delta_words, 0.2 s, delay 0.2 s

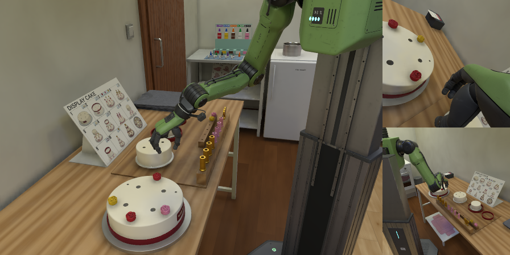R -102 520 899, -7 99 14, -96 -2 -27, 44, tips 15 17 124, 23 76 126, 7 76 125, -10 40 65. Base. Camera 676, -1 44 90, 100 3 0

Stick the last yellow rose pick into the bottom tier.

R right 37 down 1 away 114 cw 15 tipright 1 close 1t500501500i500500500m500500500r500500500 B500500500
